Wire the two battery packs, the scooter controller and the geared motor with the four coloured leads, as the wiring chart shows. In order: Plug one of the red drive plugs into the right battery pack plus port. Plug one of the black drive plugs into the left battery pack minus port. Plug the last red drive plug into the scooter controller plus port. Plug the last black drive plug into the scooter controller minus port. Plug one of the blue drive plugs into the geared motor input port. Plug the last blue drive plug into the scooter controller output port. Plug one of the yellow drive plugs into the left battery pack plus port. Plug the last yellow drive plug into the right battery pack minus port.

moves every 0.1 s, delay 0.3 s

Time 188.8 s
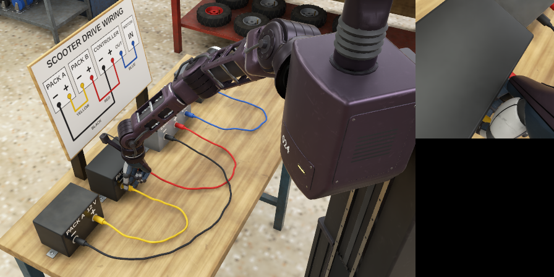C543 R441756474467582453540558571009t511530603i519551605m505552605r491536547l482535543e497663478

Rt501511496i499494498m500495498
Rt500499500i500501500m500501500
R503499498500499500500t500497500i501503500m500503500
Rt499495500i500504500m500505500
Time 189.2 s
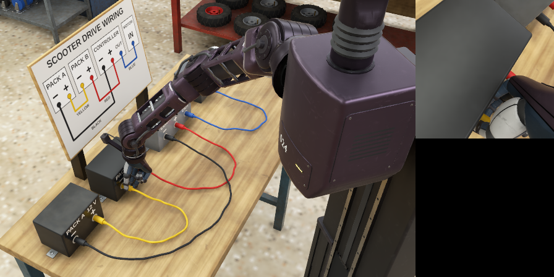C543 R441756474466581453539558572010t512530603i518551606m505552605r491536547l482535543e498662480

Rt499493500i500505499m500506499r500499503l500500502
Rt500494501i500503500m500503500l500499503
Rt501497501m499500500r500498506l501498505
Rm500499501r500499503l500499503
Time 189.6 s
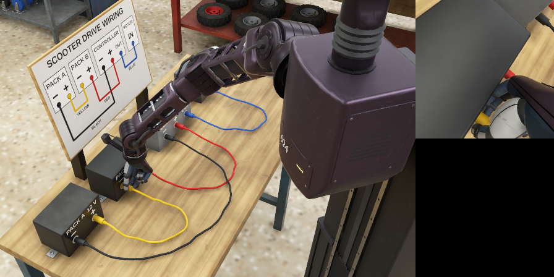C543 R442756474466581453539558572018t512526603i519555606m506556605r491536547l482535543e498662480

R503499499m500499500l500500503
R504499498r500500502l500500502
hold
R502499499
